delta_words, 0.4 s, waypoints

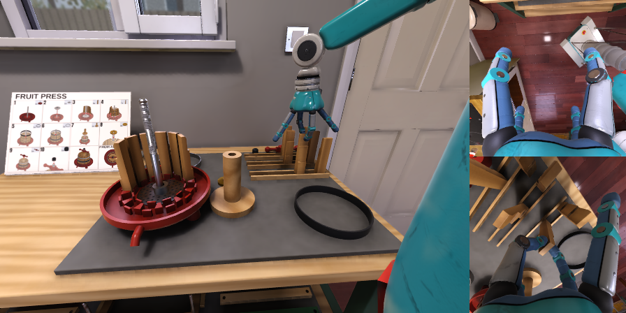R 203 155 493, 12 99 1, 9 0 -100, 6, tips 0 -9 122, 91 0 113, 0 9 122, -86 0 117. L -441 -105 -68, 0 100 0, 70 0 72, 126, tips 0 73 123, 73 0 123, 0 -73 123, -73 0 123. Base. Head -46 24. Camera 298, 0 41 91, 100 0 0

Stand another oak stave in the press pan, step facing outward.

R left 38 up 48 near 51 tipaway 2 cw 7 close 6t500519486i495500504m500471477r501500500 L right 0 B500500500
